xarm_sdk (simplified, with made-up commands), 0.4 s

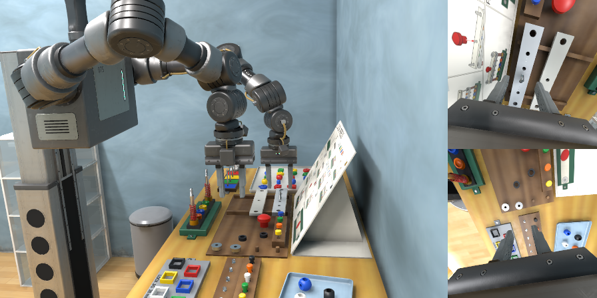R 523 -251 171, 0 0 -100, 100 0 0, 37. L 617 96 76, 0 0 -100, -100 1 0, 54. Base. Camera 687 -1191 502, -18 96 -23, 98 17 -6
right.set_servo_cartesian([522.9, -251.3, 171.3, 179.8, -0.2, 89.9])
right.set_gripper_position(287)
left.set_servo_cartesian([616.6, 95.6, 75.7, -179.9, 0.2, -90.6])
left.set_gripper_position(414)
base.move(0.0, 0.0, 0.0)

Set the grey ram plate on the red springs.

right.set_servo_cartesian([523.1, -251.3, 171.0, 179.8, -0.2, 89.9])
left.set_servo_cartesian([616.5, 95.7, 31.4, -179.9, 0.2, -90.6])
